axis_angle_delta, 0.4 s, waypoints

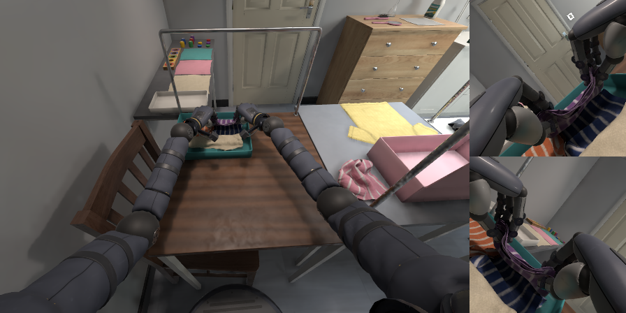R 784 -62 858, 54 30 -79, 69 38 62, 0, tips 14 38 125, 21 52 126, 3 51 126, -13 47 122, -27 49 109. L 779 40 858, 56 -25 -79, -72 32 -61, 0, tips 16 -41 123, 22 -54 126, 4 -54 125, -13 -48 122, -27 -51 110. Base. Head -4 48. Camera 129 -6 1347, 67 -5 -74, -7 -100 0

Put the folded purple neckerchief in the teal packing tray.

right position: -0.6 0.0 -1.1; rotation: -0.47 0.88 0.01 3.5; thumb: 0.2 1.7 -0.6; index: -0.1 -1.1 -0.4; middle: 0.1 -0.5 -0.2; ring: 0.0 0.0 0.0; little: 0.0 0.0 0.0
left position: -0.6 0.0 -1.0; rotation: 0.48 0.88 0.00 2.8; thumb: 0.1 -1.2 -0.4; index: -0.1 0.8 -0.3; middle: 0.1 0.2 -0.1; ring: 0.0 -0.1 0.0; little: 0.0 -0.1 0.0
base: 0.0 0.0 0.0
